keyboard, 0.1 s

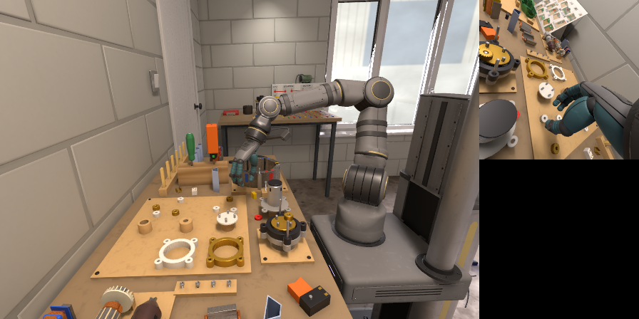R 8 280 621, 1 100 -1, -77 0 -64, 27, tips 13 19 104, 20 59 105, 5 59 105. Base. Camera 383, -1 33 94, 100 3 0

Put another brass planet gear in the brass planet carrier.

> a10 f9 w14
